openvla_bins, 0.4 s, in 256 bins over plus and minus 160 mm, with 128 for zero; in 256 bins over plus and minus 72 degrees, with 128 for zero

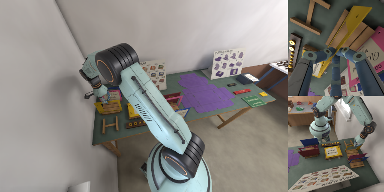R -284 40 730, 12 69 72, -18 -70 70, 0, tips 0 -10 146, 6 4 146, -5 3 146. Base. Head -43 50. Camera 731, 0 -65 -76

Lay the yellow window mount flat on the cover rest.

128 86 81 128 128 128 3 128 128 128 128 128 128 128 128 128 128 128 128 128 128
